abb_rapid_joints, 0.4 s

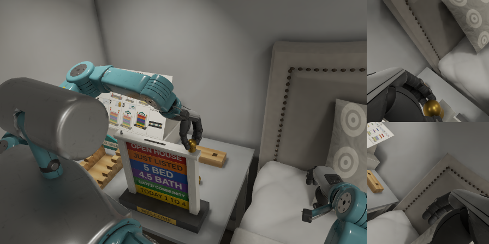R joints 36 51 15 101 79 -81 -23, 537 -404 1036, 32 19 -93, 79 48 37, 49, tips 15 15 124, 24 78 125, 7 78 126. L joints 120 11 -87 99 81 -87 95, 476 -47 1081, -12 -15 -98, -99 -5 13, 23, tips 15 -26 124, 24 -65 126, 6 -65 125. Torso joints 253. Base. Camera -51 -478 1613, 63 55 -55, 63 -78 -6
T_ROB_R: MoveAbsJ [36.0,50.5,14.9,100.9,78.9,-81.0,-22.6], vmax, fine, tool0;
T_ROB_R: g_MoveTo 48.6;
T_ROB_R: Set_thumb [14.7,14.7,124.2];
T_ROB_R: Set_index [23.5,78.1,125.5];
T_ROB_R: Set_middle [6.7,78.4,125.7];
T_ROB_L: MoveAbsJ [120.2,11.0,-86.9,99.0,80.8,-87.2,94.9], vmax, fine, tool0;
T_ROB_L: g_MoveTo 23.4;
T_ROB_L: Set_thumb [15.2,-26.3,124.0];
T_ROB_L: Set_index [23.6,-64.7,125.5];
T_ROB_L: Set_middle [5.7,-64.8,124.7];
Set_torso [253.0];
Set_base [0.0,0.0,0.0];

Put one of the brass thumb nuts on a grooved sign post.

T_ROB_R: MoveAbsJ [36.0,50.5,14.8,100.9,78.9,-81.0,-22.7], vmax, fine, tool0;
T_ROB_R: g_MoveTo 48.9;
T_ROB_R: Set_index [23.3,78.5,125.4];
T_ROB_R: Set_middle [6.7,78.5,125.6];
T_ROB_L: MoveAbsJ [119.9,11.0,-87.2,99.3,80.4,-87.0,95.2], vmax, fine, tool0;
T_ROB_L: g_MoveTo 21.1;
T_ROB_L: Set_thumb [15.2,-25.2,124.0];
T_ROB_L: Set_index [23.6,-65.5,125.5];
T_ROB_L: Set_middle [5.7,-65.5,124.7];
Set_base [0.0,0.1,0.0];
